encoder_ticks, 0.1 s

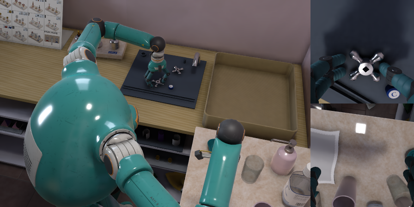R joints 10 94 42 127 -67 111 166, 303 -382 254, 0 1 -100, 50 87 0, 126, tips 0 -75 146, 12 74 147, -12 74 147. L joints 58 77 -43 113 -101 86 42, 439 315 24, 0 0 -100, 99 -11 0, 51, tips 0 35 145, 12 -34 147, -12 -33 146. Torso joints 425. Base. Camera -128 -790 1187, 31 61 -73, 90 -44 1
2162,3123,2521,3494,1281,3313,3938,126,0,-75,146,12,74,147,-12,74,147,2707,2919,1559,3336,895,3030,2523,51,0,35,145,12,-34,147,-12,-33,146,425,0,0,2048

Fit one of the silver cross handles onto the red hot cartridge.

2162,3123,2521,3494,1282,3313,3938,126,0,-75,146,12,74,147,-12,74,147,2706,2919,1559,3337,894,3028,2523,47,0,32,145,12,-30,147,-12,-30,146,425,0,0,2048
